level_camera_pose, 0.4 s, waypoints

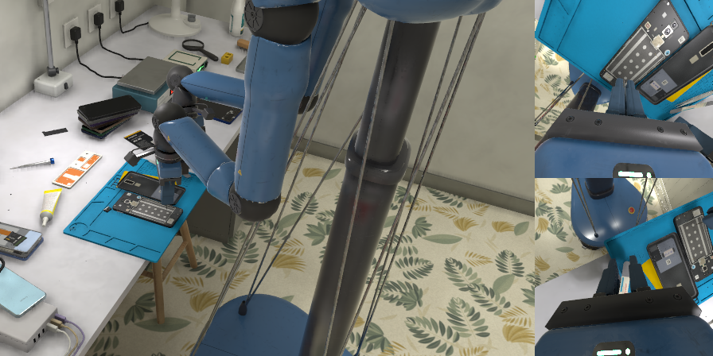R -80 945 1324, 22 88 -42, -52 -26 -81, 22. L -124 931 1151, 0 100 0, -26 0 97, 7. Base. Camera 989, 8 59 80, 99 -13 0
R480736581522588458448474419022 L469733538500600500474500597007 B500500500

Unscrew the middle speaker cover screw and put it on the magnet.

L474733538500600500550500587000
